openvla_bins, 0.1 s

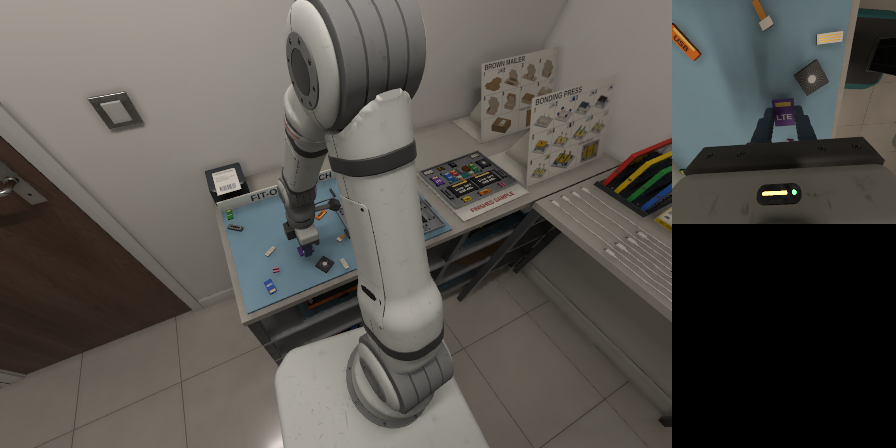R -85 65 759, -1 62 78, 42 71 -56, 29. Base. Head -17 52. Camera 697, 0 -62 -78

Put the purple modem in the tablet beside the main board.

139 120 135 128 107 104 53 128 128 128 128 128
